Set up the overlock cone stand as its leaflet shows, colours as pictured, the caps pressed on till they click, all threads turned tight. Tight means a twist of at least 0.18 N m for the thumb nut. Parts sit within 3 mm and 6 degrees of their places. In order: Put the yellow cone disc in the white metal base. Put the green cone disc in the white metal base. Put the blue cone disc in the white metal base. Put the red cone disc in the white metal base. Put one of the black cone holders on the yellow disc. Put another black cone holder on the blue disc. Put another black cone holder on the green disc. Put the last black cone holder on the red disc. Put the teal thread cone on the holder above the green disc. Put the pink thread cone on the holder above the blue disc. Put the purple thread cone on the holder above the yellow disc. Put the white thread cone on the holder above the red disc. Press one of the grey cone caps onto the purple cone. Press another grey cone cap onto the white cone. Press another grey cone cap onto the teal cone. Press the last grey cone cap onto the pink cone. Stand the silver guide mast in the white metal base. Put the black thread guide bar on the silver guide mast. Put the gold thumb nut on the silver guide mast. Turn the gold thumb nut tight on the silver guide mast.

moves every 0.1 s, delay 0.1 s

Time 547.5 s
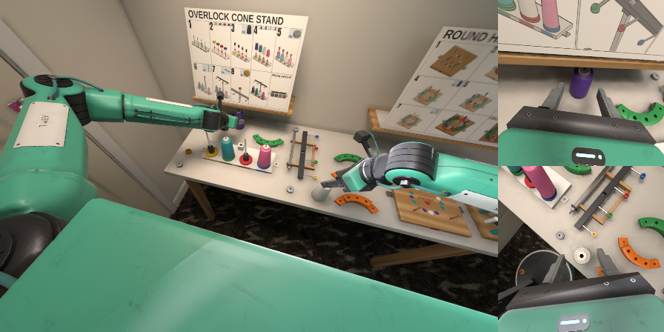C554 R567621321474588539583500556062e658562248 L485634414535557574590500457065e390562338

L511507518
L511507518
L507507513
L504507507500500500460
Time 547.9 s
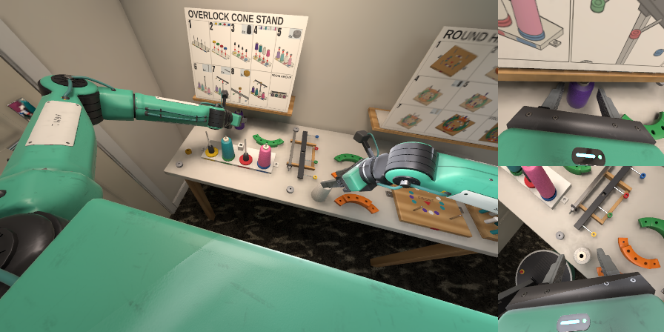C554 R567621321474588539583500556062e658562248 L489637421535558574590500457065e396564341

L501504502500500500460
L500500500500500500460
L499500500500500500490
L499500500500500500490
L499500499500500500490
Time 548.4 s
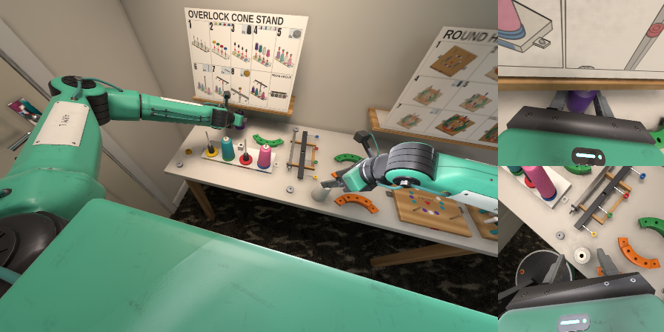C554 R567621321474588539583500556062e658562248 L489639423536558574590500457047e397565342

hold
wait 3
L497495494
L494490488
L490485480
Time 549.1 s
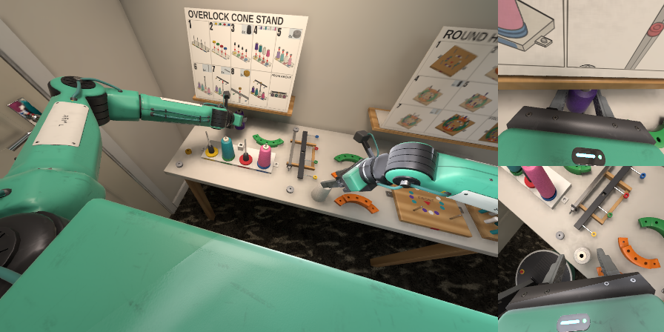C554 R567621321474588539583500556062e658562248 L489638421535558574590500457047e395564341

L488486474
L486487471
L487487472
L487487471500499500500
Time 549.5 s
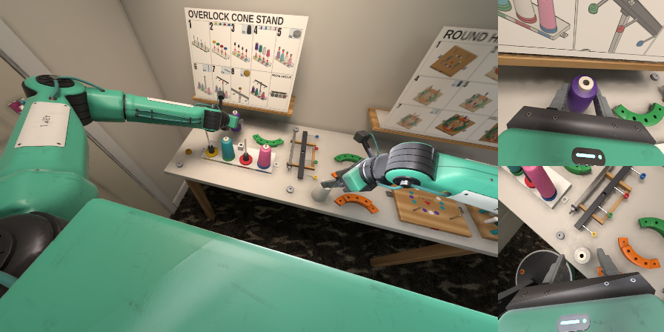C554 R567621321474588539583500556062e658562248 L484632411535558574590500457047e386562336

L487486471500498500500
L489479473498495501500
L490471475497492502500
L490467478497493502500
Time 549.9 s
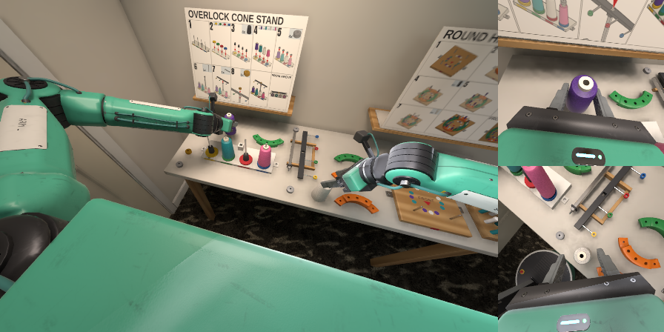C554 R568621321474588539583500556062e658562248 L479625400531559575592500462047e379558331

L488466480498496501500
L487465482499499500500e485483485
L486465483501501499500e481485481
L485466482502503499500
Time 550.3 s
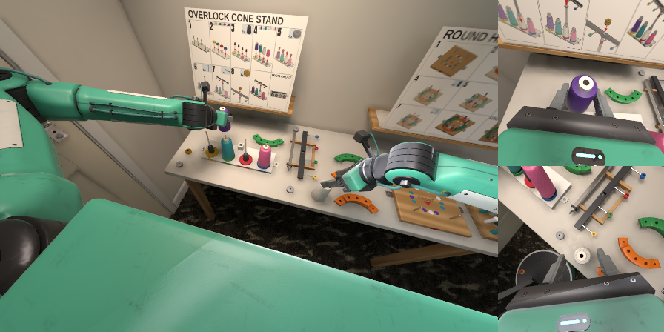C554 R567620322474588539583500556062e658562248 L474611392527561575594500466047e372551324

L483468480503504499500
L482473477502504499500
L480479474501504499500
L478486471501503500500
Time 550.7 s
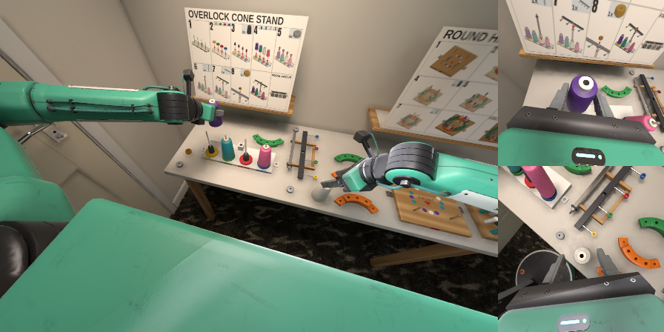C554 R568621322474588539583500556062e658562248 L467599383532558575592500461047e361551311

L478493471501503500500
L483502477
L489509484
L495509492500501500500
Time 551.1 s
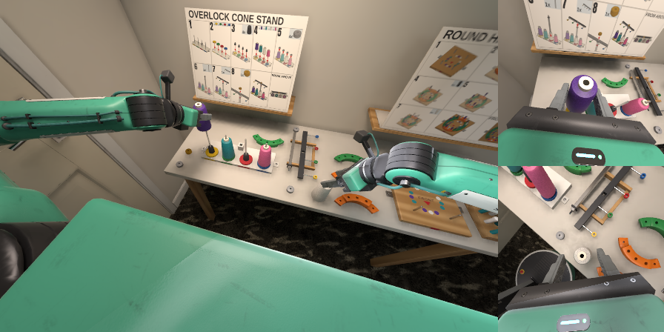C554 R568621322474588539583500556062e658562249 L459598373534557574591500458047e353555299

L498505497
L500501499
L500500499
hold
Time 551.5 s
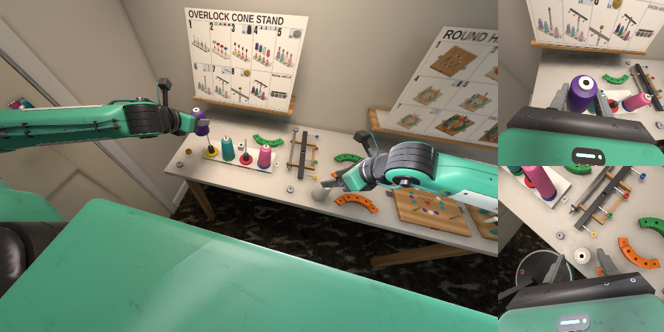C554 R568621322474588539583500556062e658562249 L458600371535557574590500457047e353556298

L500499499
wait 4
L501499499
hold
hold
hold
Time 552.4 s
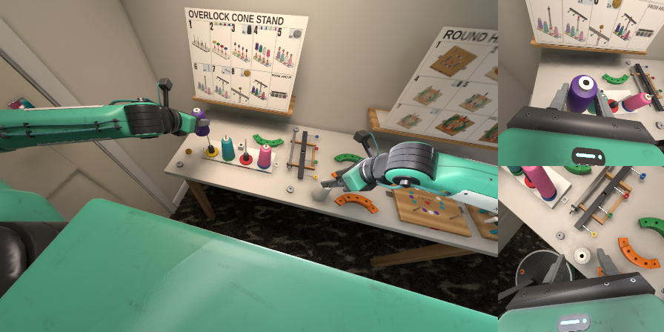C554 R568621322474588539583500556062e658562249 L458601371535557574590500457047e353556298

R499506498 L503499505
R499513498 L505502511
R499520498 L505512512
R499522499e499506504 L504522507
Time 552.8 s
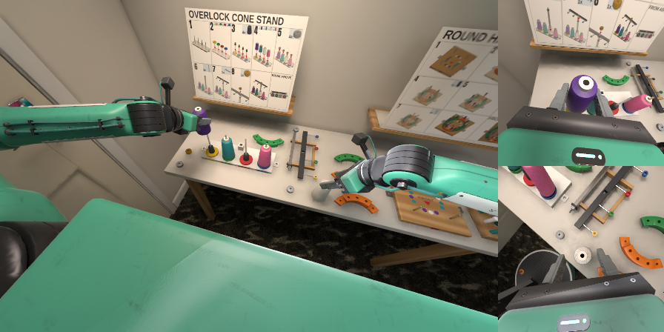C554 R567624321474588539583500556062e658564249 L459602375535557574590500457047e355555302

R499521498e499506504 L501530502e506503511
R500516499 L500534499
R500512499 L500535499
R500508499500500500460 L500537498
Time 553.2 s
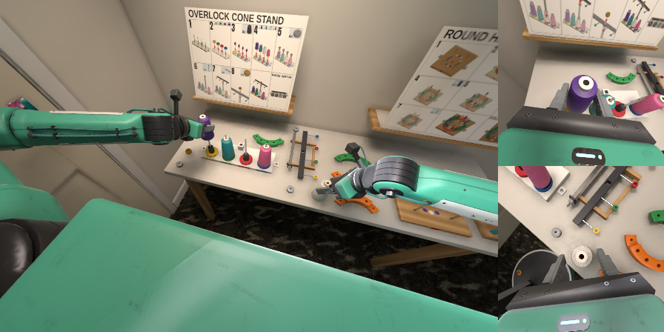C554 R567633321474588539583500556062e658567250 L460615376535557574590500457047e357558306

R500503499500500500460 L500535498
R500500499500500500460 L500532499
R500499499500500500490 L500524499
R500499499500500500490 L500517498
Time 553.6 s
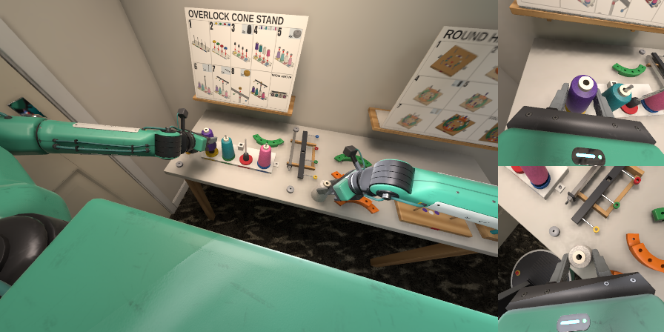C554 R567634321474589539583500556044e658567250 L460629376535557574590500457047e360562309

R500499499500500500490 L500508498
L500503499500500500516
L500500500
hold
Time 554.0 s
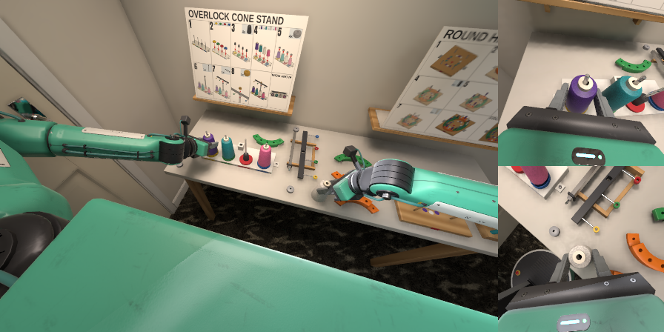C554 R567634321474589538583500556044e657567250 L460633376535557574590500457063e360563310

hold
hold
hold
R500491499 L500490499
R499481499 L499480499500499500500
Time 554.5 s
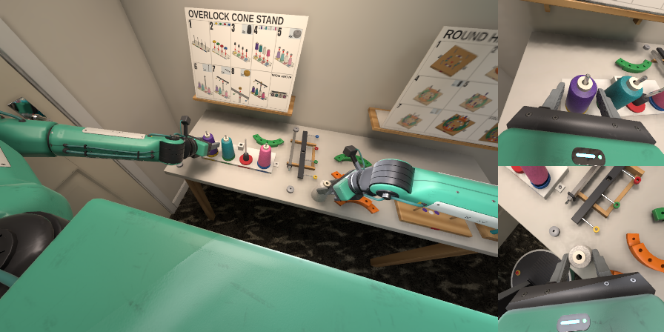C554 R567633321474589538583500556044e657567250 L460632376535557574590500457063e360563310

R497468501 L497467499500496500500
R492460503500499500500 L494459499500491500500
R481456511500498500500e492479524 L485456501500479500500e504486504
R470456518500497500500e485477539 L475458503500468501500e512483516
